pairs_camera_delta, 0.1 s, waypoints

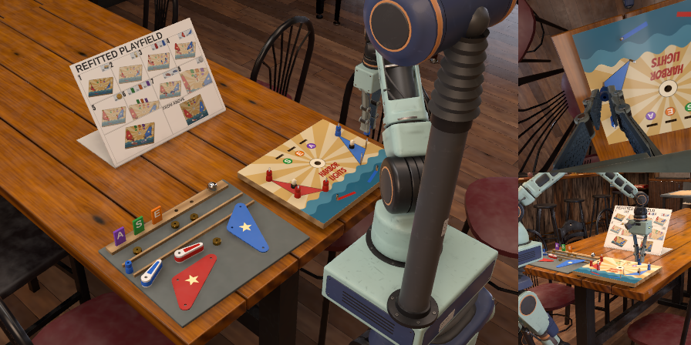R 298 -135 1868, 0 79 61, -69 44 -57, 14. Base. Camera 1154, 0 -79 -61

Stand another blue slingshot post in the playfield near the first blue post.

position x=+1 y=+2 z=+3 rotation rx=+0.7 ry=+0.2 rz=+0.2 grip=-13 | base forward=+0 left=+0 turn_left=+0.0
